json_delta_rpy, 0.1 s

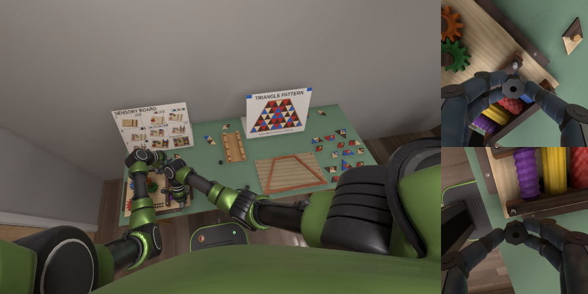R 328 140 118, 0 0 -100, 99 -12 0, 21, tips 0 -20 145, 12 19 146, -12 18 146. L 512 237 120, 0 0 -100, 61 -79 0, 19, tips 0 19 145, 12 -17 146, -12 -18 146. Base. Camera 98 -10 1025, 48 -8 -87, -16 -99 0

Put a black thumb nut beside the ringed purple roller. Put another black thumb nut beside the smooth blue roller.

{"right": {"position": {"x": -1.1, "y": 0.6, "z": -4.0}, "grip": 0.05}, "left": {"position": {"x": -0.3, "y": -0.4, "z": -6.0}, "rotation": {"roll": 0.4, "pitch": 0.0, "yaw": 0.0}, "grip": 0.03}}
